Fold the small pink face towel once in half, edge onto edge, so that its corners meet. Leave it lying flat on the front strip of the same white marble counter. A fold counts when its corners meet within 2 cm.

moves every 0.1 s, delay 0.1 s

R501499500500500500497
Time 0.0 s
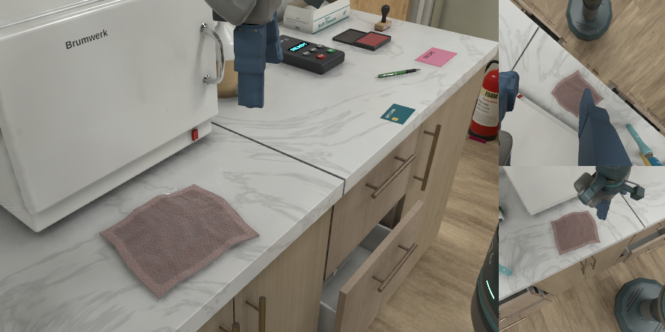C534 R503577395499600501474500404090e590475383

R500502501500501500500
R498506504499502501487
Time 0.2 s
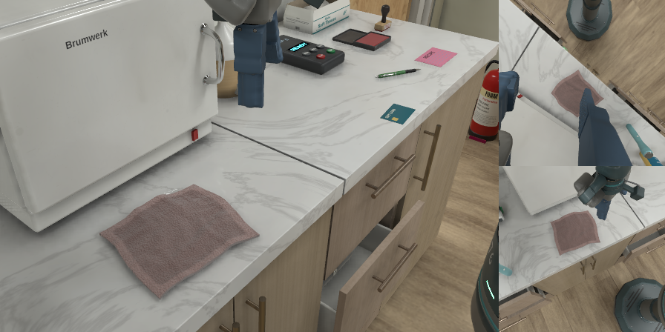C534 R503578395499600501473500404087e590475383

R493516508498505501500
R489526513497509502485
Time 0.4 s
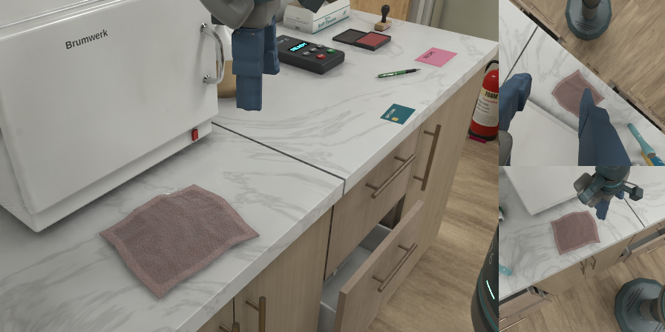C534 R501581397499600499470499405077e587476384

R485537516497512502500
R483546519496515503484
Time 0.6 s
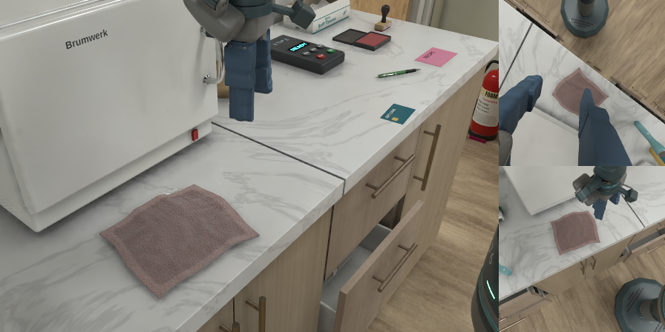C534 R498588400497600497462496407062e582479387

R483552519496516503500
R484554518495517503500
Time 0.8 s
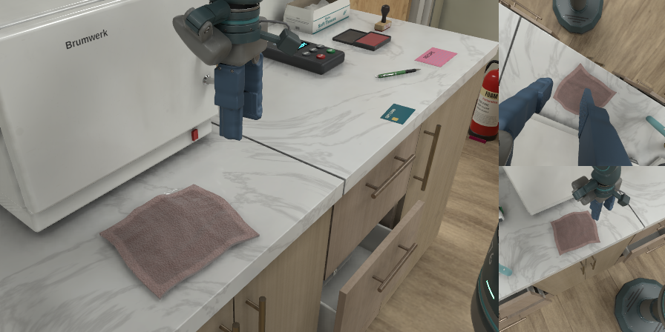C534 R494599404495600494452493413047e575484390

R486555515495517504500
R488556513496517504500
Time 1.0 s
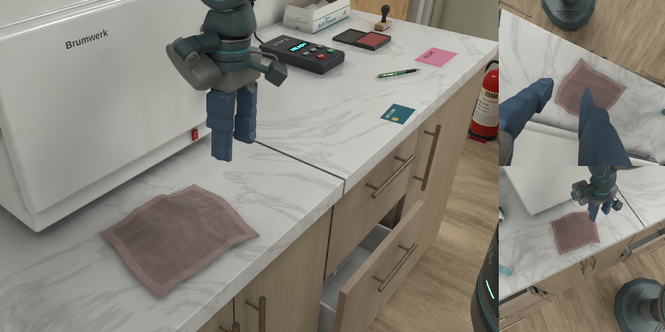C534 R491611408492599491442488420047e569489394

R491552510496515503500
R493545507497513503500
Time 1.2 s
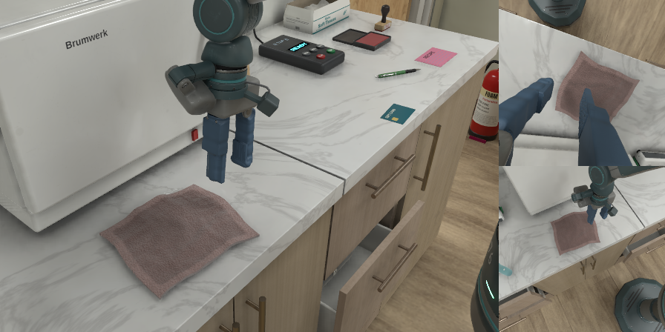C534 R489620410490599489435486425047e566492396

R496534505498510503500
R498522502499507502500
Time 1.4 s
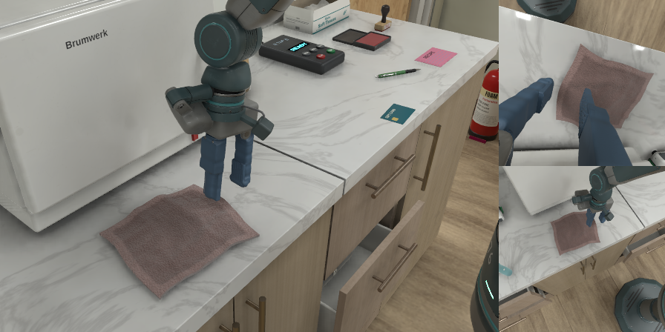C534 R487631411487598488428482433047e559499399

R500510501
R500503500500501501500
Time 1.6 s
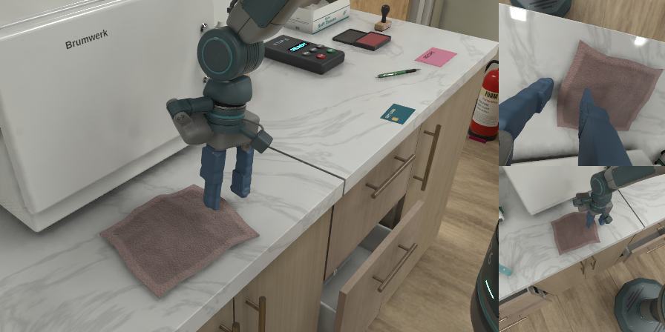C534 R487634411486598488426481435047e559500400

R501499500
hold
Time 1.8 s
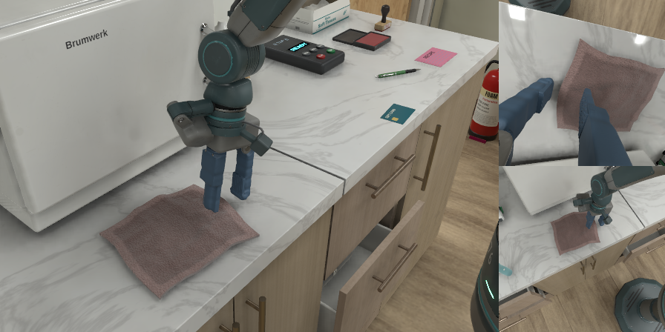C534 R487634412486598488426481435047e558501400

hold
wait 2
R501497499
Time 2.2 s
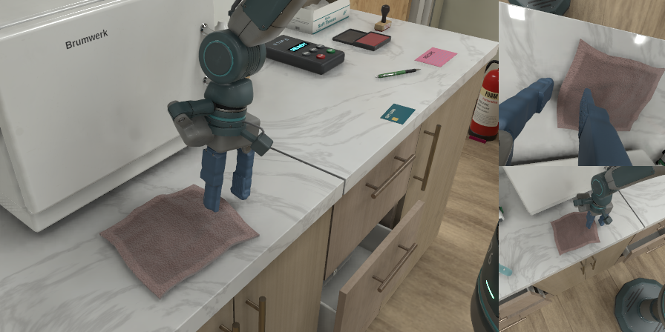C534 R487634412485598488426481435047e558501400

hold
hold
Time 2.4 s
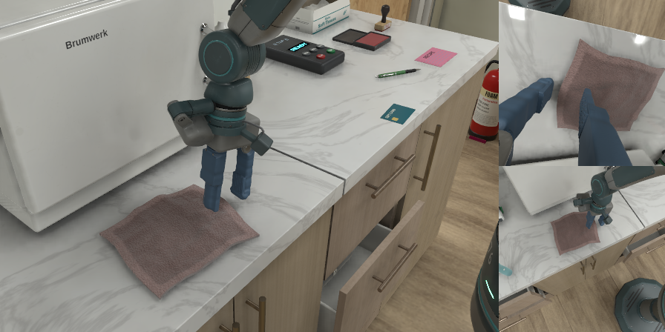C534 R487634411485598488426481435047e558500400

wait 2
R500501500
R499503501
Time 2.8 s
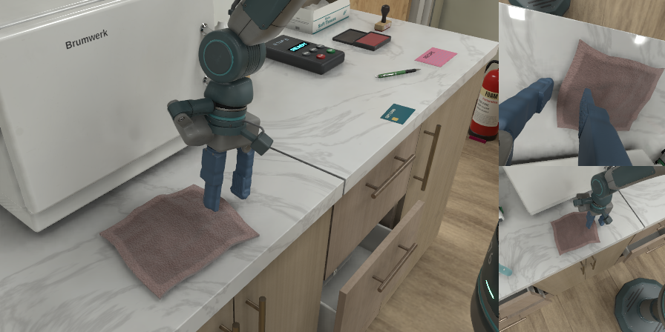C534 R487634411485598488426481435047e558500400

R499504502500499500500
R499504502
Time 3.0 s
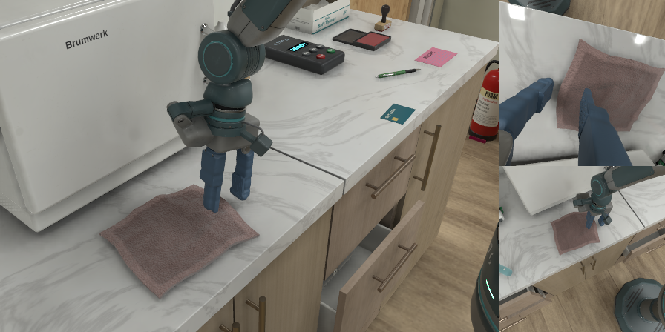C534 R486635412486598488426481435047e558501400

R499504501
R499504501
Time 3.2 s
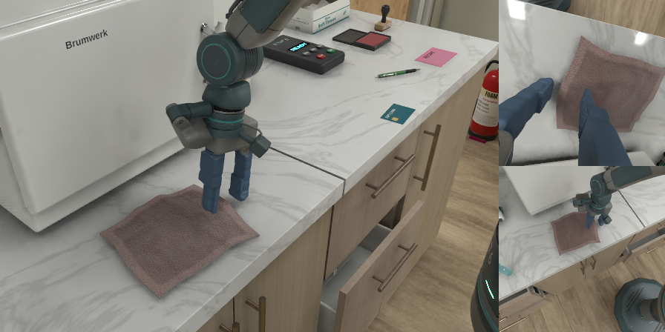C534 R486636412486598488427481434047e557502401

R499504501
R500504500
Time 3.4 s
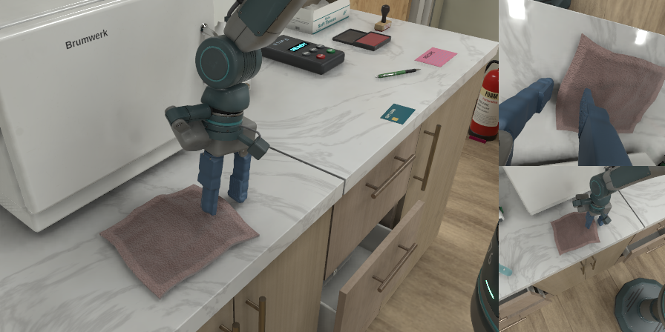C534 R486637413486598488427481434047e556503401

R500504500
R501505500
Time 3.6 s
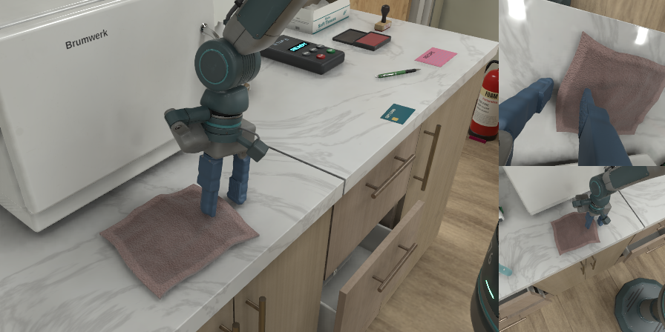C534 R485638413486598487427481434047e556504401

R501505500
R501499499
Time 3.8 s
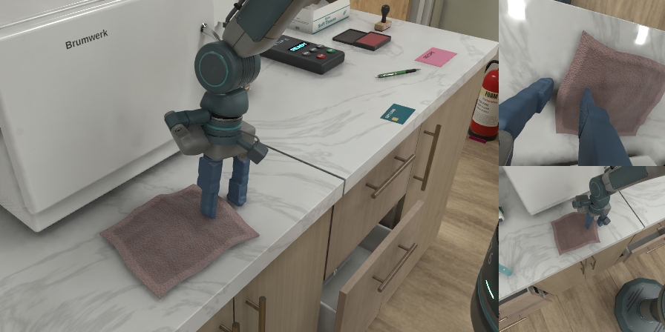C534 R485639413486598488427481434047e555504401

hold
hold
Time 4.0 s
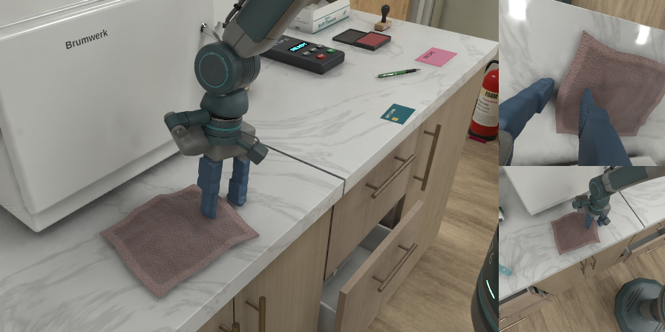C534 R485639413486598488427482434047e555504401

hold
hold
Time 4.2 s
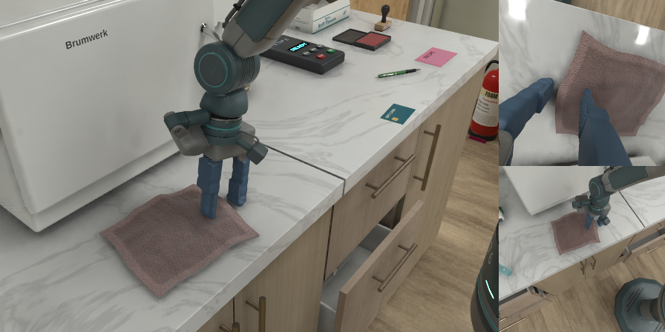C534 R485639413486598488427481434047e555504401

R501499500
R501499500499500500493
R501501500
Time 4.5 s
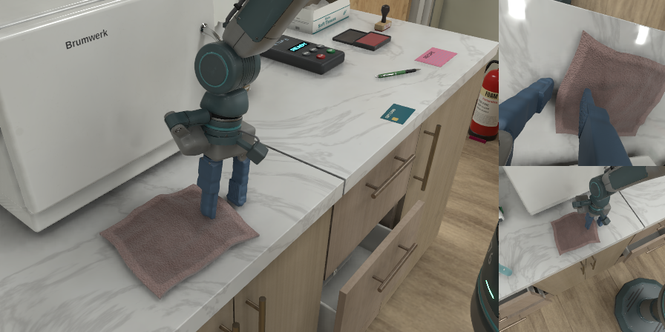C534 R485639413486598488427481434047e555504401

R501503500499500501487
R501502499499500502500
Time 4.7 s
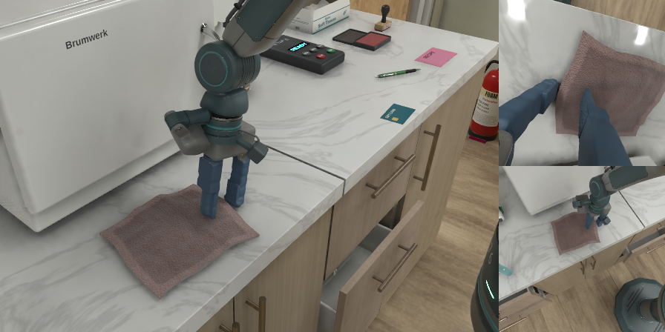C534 R486639413486598487427481434037e555504402

R500502499498500502493
R500502499497500503500
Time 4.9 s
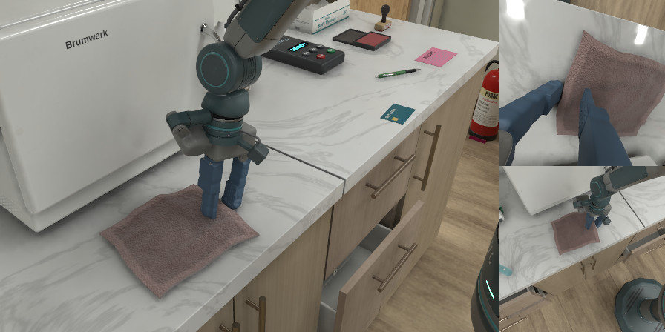C534 R486639413485598487427480435032e555504402

R500502499497499503492
R501502499497499503500
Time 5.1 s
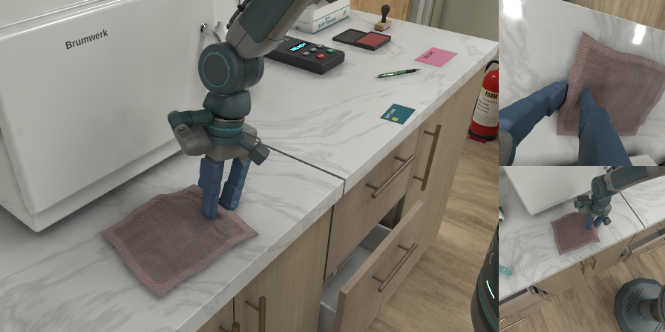C534 R486639413483597485428477435023e556505403

R501502499497500503491
R501502499497500503500
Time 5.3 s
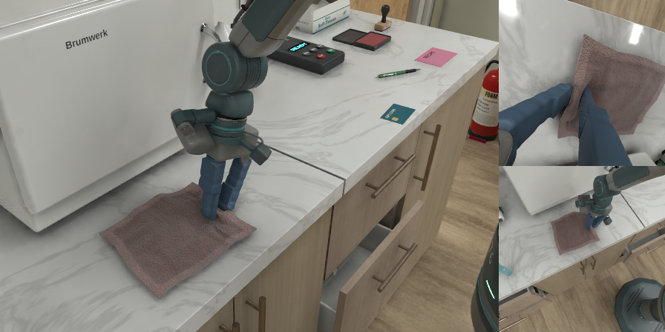C534 R485639413481597483428475435019e556504403

R501502499498500502490
hold
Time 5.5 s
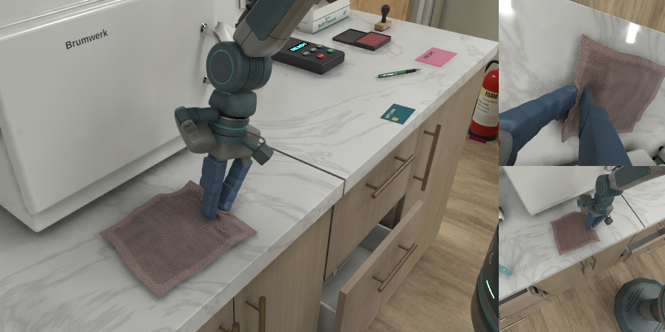C534 R485639413479596481429472436010e556504404

hold
hold
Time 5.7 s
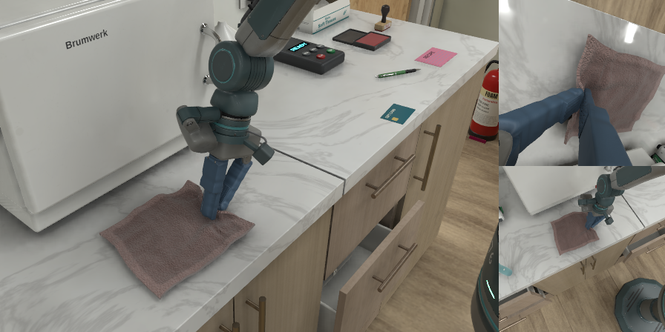C534 R485639413478596480429471436000e556504405

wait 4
R500499499
R499496498
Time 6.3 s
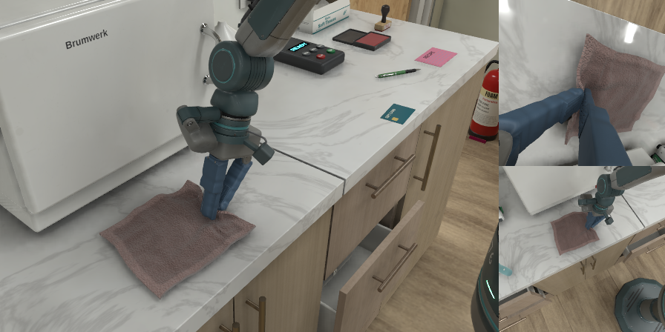C534 R485639413478596480429471436000e556504405

R497489495
R495482493
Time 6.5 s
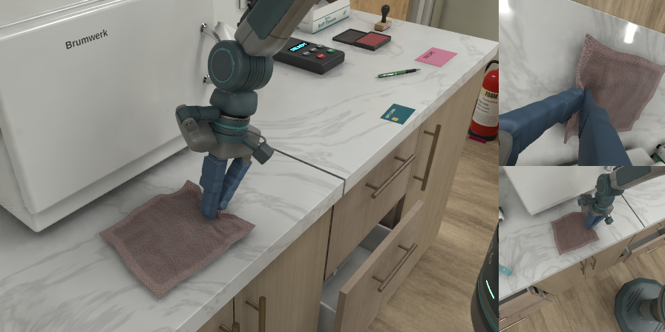C534 R485639413479596480429471436000e556504404

R491475490
R486473486500501501500
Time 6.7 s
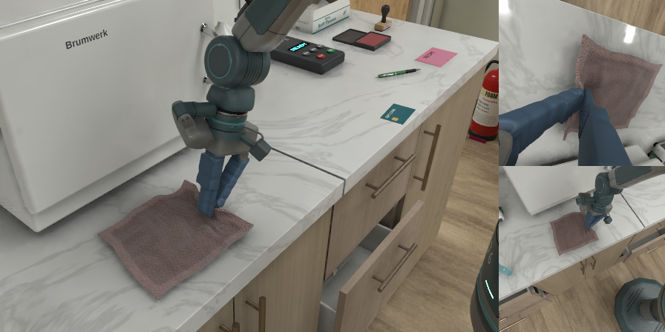C534 R483635411479596480429471436000e558501402

R480473481
R476475477500501500500
